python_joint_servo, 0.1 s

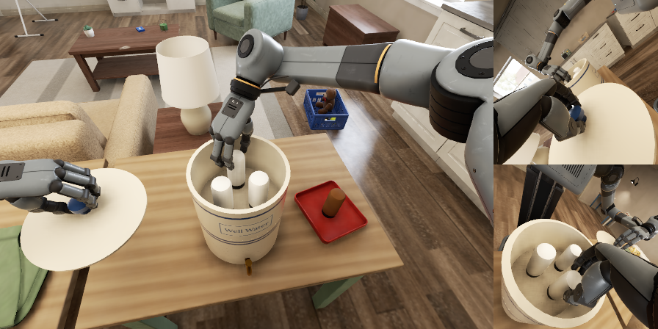R joints 98 30 -103 62 -29 82 69, 504 56 275, 0 0 -100, -84 54 1, 42, tips 17 16 124, 26 75 125, 6 75 125, -14 43 56. L joints -29 51 36 116 -67 85 107, 344 334 291, 19 -25 -95, -34 89 -30, 25, tips 17 -26 123, 25 -67 125, 6 -67 124, -14 -62 121. Torso joints 647. Camera 128 5 678, 65 4 -76, 7 -100 0
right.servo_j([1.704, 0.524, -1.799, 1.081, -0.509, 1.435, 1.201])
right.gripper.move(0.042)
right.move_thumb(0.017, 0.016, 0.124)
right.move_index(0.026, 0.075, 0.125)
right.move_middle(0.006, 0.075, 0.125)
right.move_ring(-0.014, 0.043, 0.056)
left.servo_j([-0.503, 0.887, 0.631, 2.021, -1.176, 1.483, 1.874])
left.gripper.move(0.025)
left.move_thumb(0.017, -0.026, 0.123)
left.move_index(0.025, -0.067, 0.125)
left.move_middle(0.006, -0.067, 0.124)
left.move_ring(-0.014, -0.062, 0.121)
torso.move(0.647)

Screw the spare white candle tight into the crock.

right.servo_j([1.726, 0.369, -1.817, 0.889, -0.583, 1.685, 0.883])
right.gripper.move(0.049)
right.move_thumb(0.017, 0.012, 0.124)
right.move_index(0.026, 0.080, 0.125)
right.move_middle(0.006, 0.079, 0.125)
right.move_ring(-0.014, 0.042, 0.058)
left.servo_j([-0.505, 0.888, 0.637, 2.023, -1.172, 1.485, 1.877])
left.gripper.move(0.010)
left.move_thumb(0.020, -0.051, 0.115)
left.move_index(0.023, -0.047, 0.117)
left.move_middle(0.006, -0.055, 0.119)
